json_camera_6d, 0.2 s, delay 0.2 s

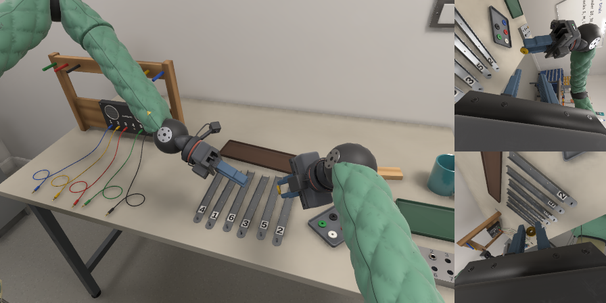R 138 88 731, -39 28 88, 24 95 -20, 21. L 35 68 726, 84 51 -20, -7 -26 -96, 36. Camera 679, -8 -79 -61
{"right": {"position": [0.138, 0.088, 0.731], "rotation": [0.889, -0.132, 0.438, 0.240, 0.950, -0.201], "gripper": 0.021}, "left": {"position": [0.035, 0.068, 0.726], "rotation": [0.538, -0.824, 0.178, -0.071, -0.255, -0.964], "gripper": 0.036}}

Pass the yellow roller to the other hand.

{"right": {"position": [0.109, 0.081, 0.718], "rotation": [0.862, 0.072, 0.502, 0.059, 0.969, -0.239], "gripper": 0.017}, "left": {"position": [0.044, 0.073, 0.725], "rotation": [0.538, -0.824, 0.179, -0.071, -0.256, -0.964], "gripper": 0.036}}
